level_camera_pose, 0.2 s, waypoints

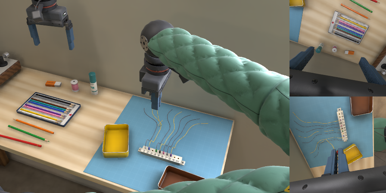R 32 568 631, -1 100 0, -36 0 -93, 4. L -293 497 845, 0 100 0, -97 0 22, 110. Camera 754, 0 65 76, 100 0 0
R508642408499600500464500407004 L427624461500600500403500522110

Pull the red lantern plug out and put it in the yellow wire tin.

R505633409499600500464500407006
